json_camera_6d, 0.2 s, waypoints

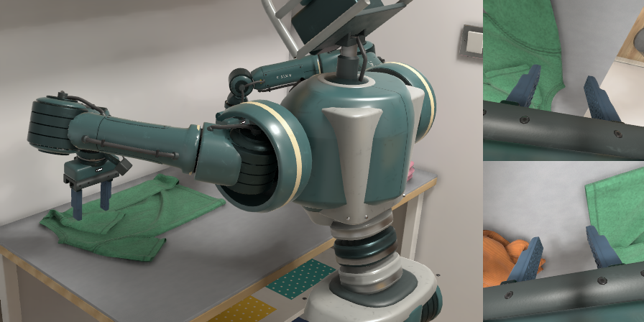R -27 -14 1785, -12 89 43, -67 25 -70, 60. L -328 105 1453, -11 89 43, -67 25 -69, 60. Base. Camera 1545, 4 -93 -37
{"right": {"position": [-0.027, -0.014, 1.785], "rotation": [0.729, 0.375, -0.573, -0.674, 0.245, -0.697], "gripper": 0.060}, "left": {"position": [-0.328, 0.105, 1.453], "rotation": [0.730, 0.372, -0.574, -0.674, 0.252, -0.694], "gripper": 0.060}, "base": [0.000, 0.000, 0.000]}

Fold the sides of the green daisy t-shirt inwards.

{"right": {"position": [0.009, -0.014, 1.768], "rotation": [0.735, 0.315, -0.601, -0.675, 0.244, -0.697], "gripper": 0.060}, "left": {"position": [-0.299, 0.109, 1.424], "rotation": [0.736, 0.312, -0.601, -0.674, 0.251, -0.695], "gripper": 0.060}, "base": [0.000, 0.000, 0.000]}
